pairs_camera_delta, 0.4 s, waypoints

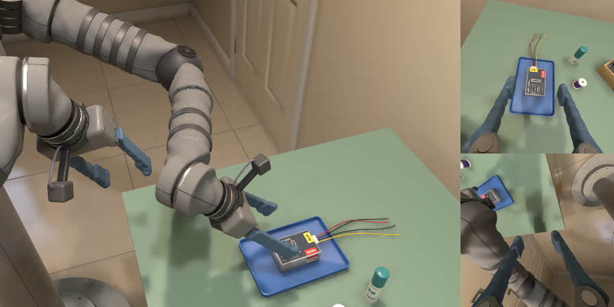R -179 29 737, 26 40 88, -95 28 15, 61. L 91 145 843, 64 38 67, 31 66 -68, 90. Camera 807, 1 -72 -69

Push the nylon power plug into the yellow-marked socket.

R: position x=+0 y=+0 z=+0 | L: position x=-13 y=-20 z=-23 rotation rx=+0.0 ry=-0.3 rz=+0.4 grip=+5
